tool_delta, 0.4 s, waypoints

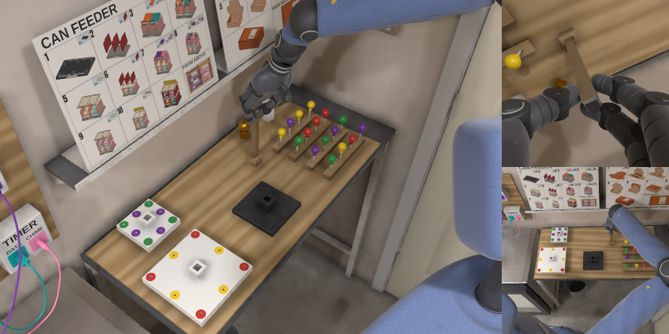R 20 889 1096, -31 94 14, -87 -22 -45, 3, tips 0 -15 176, 15 15 178, -15 5 175. Base. Camera 1091, 1 71 70, 100 -1 0

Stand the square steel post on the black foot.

R495504480500500500497t500512494i500485494m500495498 B500500500
